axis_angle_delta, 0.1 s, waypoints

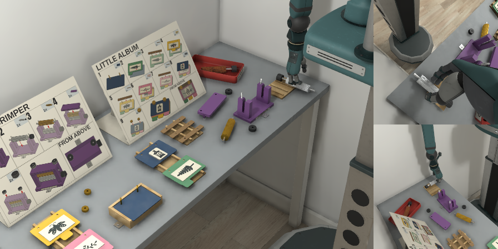R 382 -217 73, 4 -59 -81, -9 80 -59, 34, tips 16 22 125, 24 71 126, 6 71 125. Base. Camera -638 1428 1280, 56 -56 -61, -72 -70 -1

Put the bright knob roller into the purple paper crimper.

position: 0.0 -0.1 -2.4; rotation: 0.35 -0.35 -0.87 0.3; gripper: 3.4; thumb: 0.0 0.0 0.0; index: 0.0 0.0 0.0; middle: 0.0 0.0 0.0
base: 0.0 0.0 0.0
